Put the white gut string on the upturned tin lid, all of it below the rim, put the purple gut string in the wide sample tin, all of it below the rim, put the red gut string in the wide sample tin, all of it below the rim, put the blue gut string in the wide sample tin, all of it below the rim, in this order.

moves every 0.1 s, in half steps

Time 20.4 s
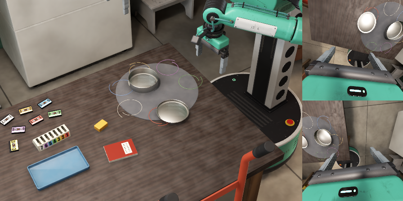C544 R462784671500600500440500580110e475743762 L545784582499600500440500580110e637743564

R502498502 L502498502500500500460
L496504504500502500460
L488516508500506500460
L472534514500514500460
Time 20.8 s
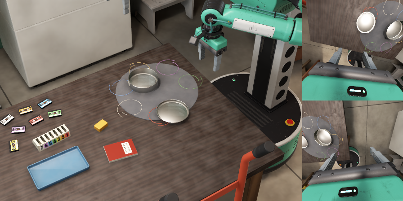C544 R462784671500600500440500580110e475743762 L544786583500600500443500582055e636743564

L456554521500520500460
L444568527500526500477
L438576529500528500500
L438576529500528500500e432528511
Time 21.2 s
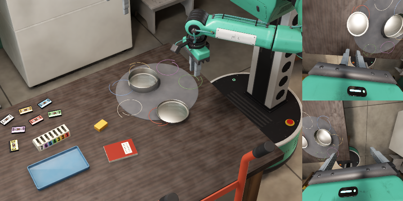C544 R462784671500600500440500580110e475743762 L531801589500600500459500591022e624749565

L438576529500528502500e430528515
L438574529500530502500e432532517
L438576529500530500500
L446574525500526500500
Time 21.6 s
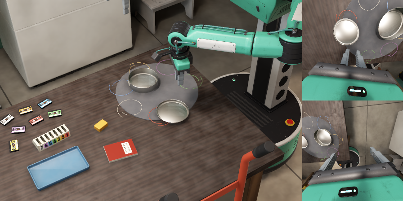C544 R462784671500600500440500580110e475743762 L518818595501600500480500598022e610755568

L456574519500522502500
L472566512498516502500
L486560508
L496550504e486524506
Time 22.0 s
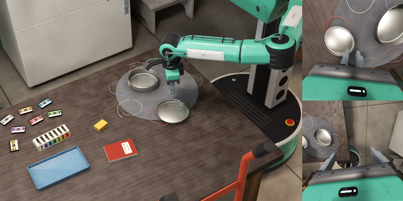C544 R462784671500600500440500580110e475743762 L512832597501600500489500599022e602763571

L500538502e492514504
L500522502
L502510502
L502502500
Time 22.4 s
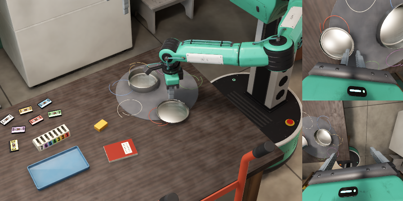C544 R462784671500600500440500580110e475743762 L512836597500600500489501599022e601765571

hold
hold
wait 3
L504496502
hold
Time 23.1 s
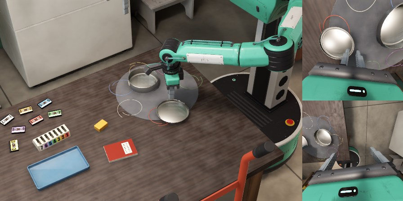C544 R462784671500600500440500580110e475743762 L512836597500600500489500599022e601765571

hold
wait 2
L500502504
L498506506502500500500
L498508508
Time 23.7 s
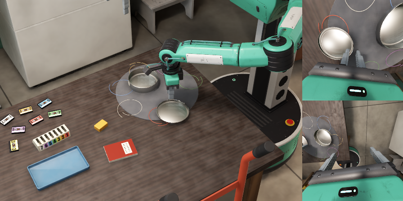C544 R462784671500600500440500580110e475743762 L512837598500600500489500599022e601765571

L500508504
L502508502
L502510500
L502510500
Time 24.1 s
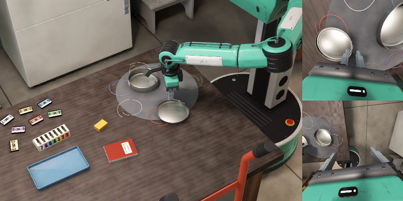C544 R462784671500600500440500580110e475743762 L512840598500600500489500599022e600767572

L502510500
L502510502
L502510502
L502510500
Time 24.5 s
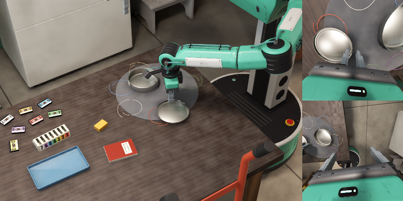C544 R462784671500600500440500580110e475743762 L511842598500600500489500599022e600768572

L502510500
L502510500
L502510500
L502510500
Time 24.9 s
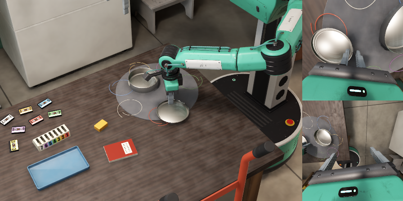C544 R462784671500600500440500580110e475743762 L511844598500600501489500599022e600770572

L502510500
L502510500
L502498500
hold
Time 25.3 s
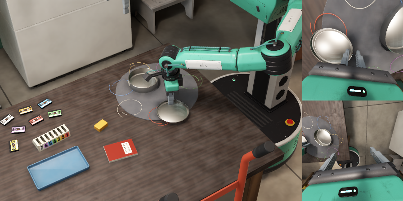C544 R462784671500600500440500580110e475743762 L511845598500600500489500599022e600770572

hold
hold
hold
hold
L502496502
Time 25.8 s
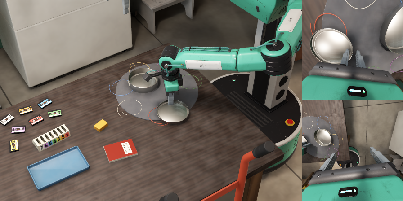C544 R462784671500600500440500580110e475743762 L511845598500600500489500599022e600770572

L502494502500500500479
hold
hold
hold
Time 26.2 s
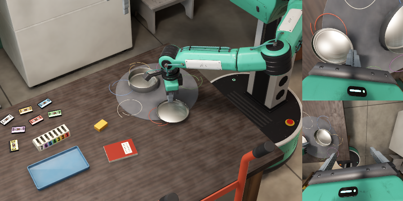C544 R462784671500600500440500580110e475743762 L511844598500600500489500599001e600770572

hold
hold
L502486500
L506476504
L522476516
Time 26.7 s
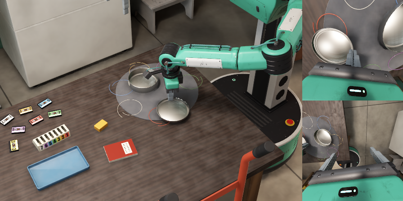C544 R462784671500600500440500580110e475743762 L512842599500600500489500599001e600769572

L538486529
L544496531
L538504527
L524514516
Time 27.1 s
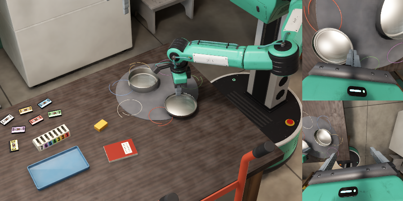C544 R462784671500600500440500580110e475743762 L519841604500600500489500599001e605768569

L510518506e500504500
hold
L500500502500500500515
L502498502
